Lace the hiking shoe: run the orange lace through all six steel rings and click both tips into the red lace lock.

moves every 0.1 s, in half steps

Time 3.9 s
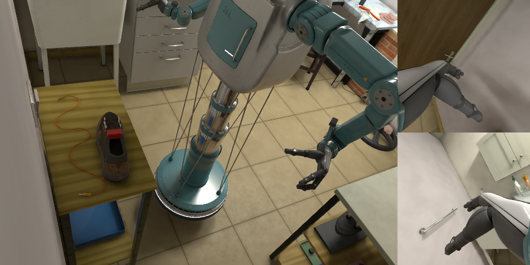C547 R469679594405517473469467589096t515488623i521606624m504606625e578653617 L611675388403516484484500599096t515512623i521394624m504394625e648605402

hold
B504503497
B514509489
B527517479
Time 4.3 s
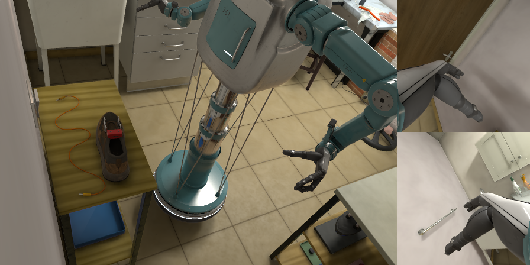C547 R469679594405516475471467590096t515488623i521606624m504606625e578653614 L606675384402516486486501599096t515512623i521394624m504394625e645605398

B538525471
B545529467
B546529466
B541526469
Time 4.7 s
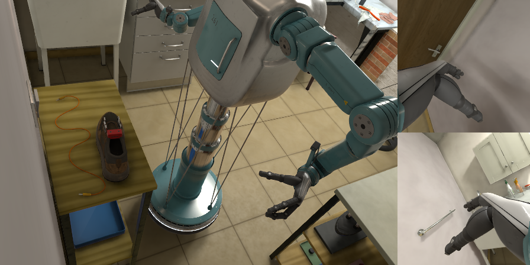C547 R466679583403517485480467592096t515488623i521606624m504606625e578653595 L581676360401516496496500600096t515512623i521394624m504394625e623605374

B532520475
B519512484
B507504494
hold
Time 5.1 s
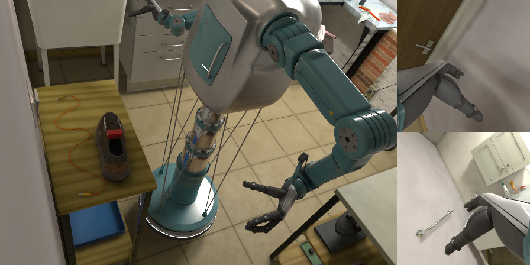C547 R464679580402517489484467593096t515488623i521606624m504606625e576653585 L571676353401516500500500600096t515512623i521394624m504394625e610605361

hold
hold
hold
hold
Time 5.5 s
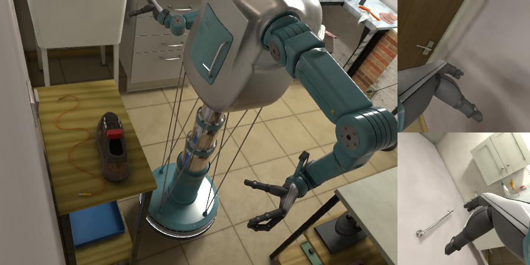C547 R465679580402517488483467593096t515488623i521606624m504606625e576653586 L572675354401516500500500600096t515512623i521394624m504394625e611605362

hold
hold
hold
hold
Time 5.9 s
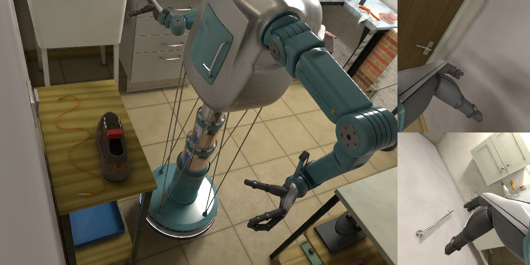C547 R465679581402517488483467593096t515488623i521606624m504606625e576653585 L572675354401516500500500600096t515512623i521394624m504394625e611605362

R500502500 L500502500
R500510500e508514487 L500510500e500510500
R500522500e514532474 L500522500e497522499
R500536500e516548469 L500536500e497536499
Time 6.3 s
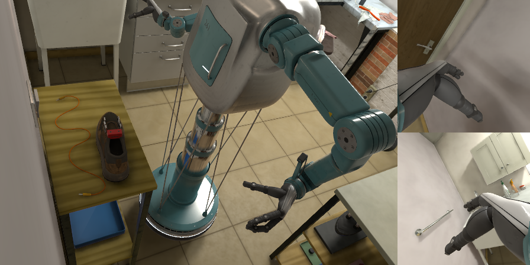C547 R465682581402517488483467593096t515488623i521606624m504606625e578656583 L572679354401516500500500600096t515512623i521394624m504394625e611607362

R500548500e512554468 L500548500e498548501
R500554500e508554469 L500554500e500554500
R500550500e506548476 L500550500e500548500
R500544500e506546481 L500544500e498544501
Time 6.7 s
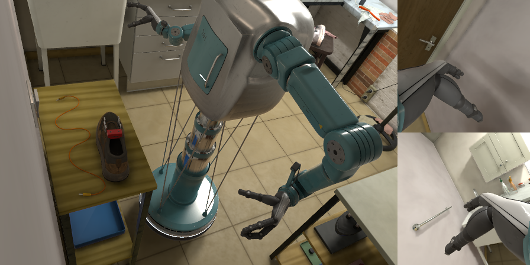C547 R465693581402517488483467593096t515488623i521606624m504606625e579667577 L572689354401516500500500600096t515512623i521394624m504394625e611617362

R500540500e505544483 L500542500e497540499
R500540500e505544483 L500542500e496540499
R500542500e505544483 L500540500e495540498
R500540500e505544483 L500540500e495540498
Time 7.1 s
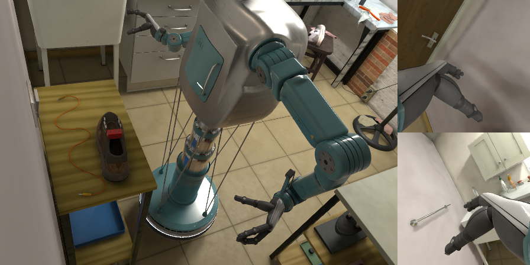C547 R465702581402517488483467593096t515488623i521606624m504606625e580677573 L572698354401516500500500600096t515512623i521394624m504394625e610626361

R500540500e505544483 L500540500e495540498
R500544500e504546482 L500542500e495544498
R500544500e505546477 L500544500e492544496
R500536500e506544475 L500536500e492538496
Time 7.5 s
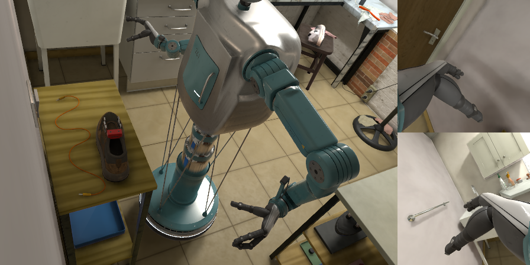C547 R465710581402517488483467593096t515488623i521606624m504606625e581686569 L572707354401516500500500600096t515512623i521394624m504394625e609636361

R500522500e508538474 L500524500e490526497
Re506522476
hold
hold
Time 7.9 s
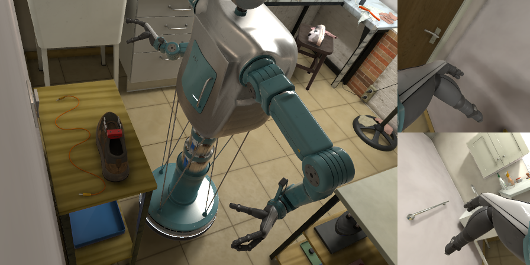C547 R465712581402517488483467593096t515488623i521606624m504606625e582691565 L572709354401516500500500600096t515512623i521394624m504394625e608639360

hold
hold
R500502500
L500502500
L492506501499502498500
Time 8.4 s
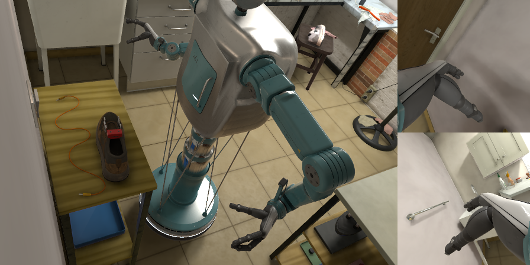C547 R465712581402517488483467593096t515488623i521606624m504606625e582691565 L571709354401516500500500600096t515512623i521394624m504394625e608639360

L477512502499504496500
L461520503500506494500
L445526507500508494500
L428528511497512492500
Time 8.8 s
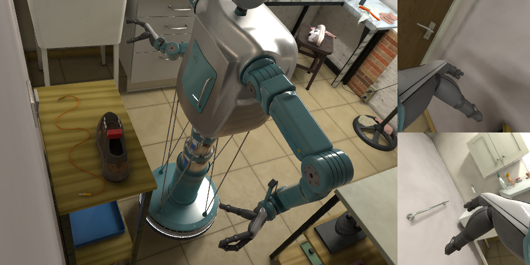C547 R465712581402517488483467593096t515488623i521606624m504606625e582691565 L562714355402520505505501600096t515512623i521394624m504394625e608640361

L412528515496516489500
L397526520493520488500
L384520525491524486500
L373510531486530486500
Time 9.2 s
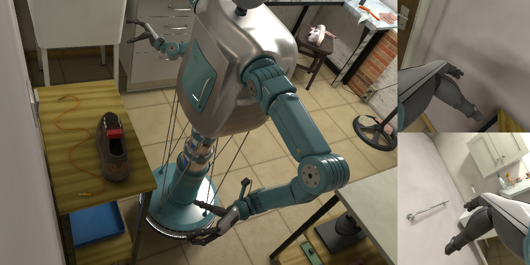C547 R465712581402517488483467593096t515488623i521606624m504606625e582691565 L543718360405527516518505598096t515512623i521394624m504394625e607643361

L365498538483536487500
L359484546477542489500
L360466553471546489500
L365450557465550491500
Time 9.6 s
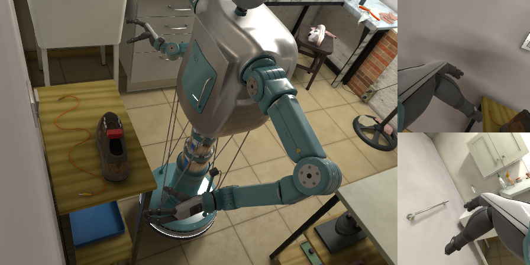C547 R465712581402517489483467593096t515488623i521606624m504606625e582691565 L511715371418541539550520585096t515512623i521394624m504394625e605647360

L375436560457552494500
L388424560452554496500e476510494
L405414560447554500500e474504492
L421408558442552504500
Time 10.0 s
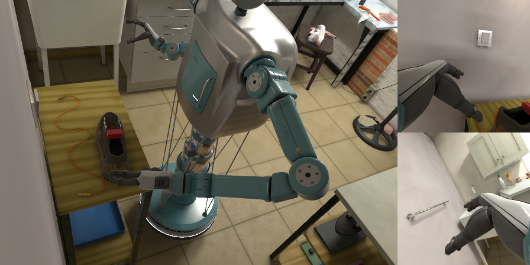C547 R465712581402517489483467593096t515488623i521606624m504606625e582691565 L490699384436558550576543548096t515512623i521394624m504394625e601649359

L439408554438550505500
L456410548438548505500
L467412539437544508500
L480418533439540509500
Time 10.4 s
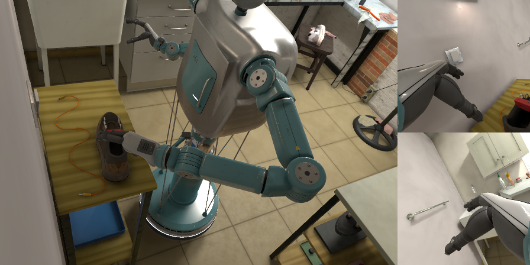C547 R465712581402517489483467593096t515488623i521606624m504606625e582691565 L482684392447574541582557504096t515512623i521394624m504394625e596649358

L490424525442536510500
L497432520446532509500
L502442512451528507500
L505450507458522507500
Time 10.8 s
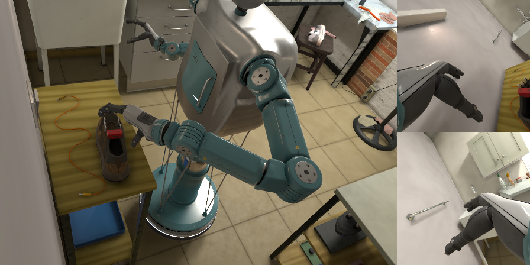C547 R465712581402517489483467593096t515488623i521606624m504606625e582691565 L481668396449584519573554459096t515512623i521394624m504394625e592649357

L506460504466518506500
L505468502474514505500
L504480501482510502500
L502488499490504502500
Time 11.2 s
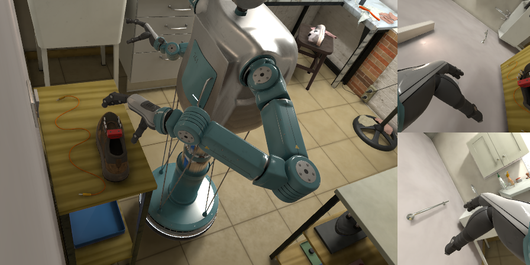C547 R465712581402517488483467593096t515488623i521606624m504606625e582691565 L482662396448585508567547443096t515512623i521394624m504394625e589648356

hold
hold
L500502500500500500500
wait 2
R496500495498498501500
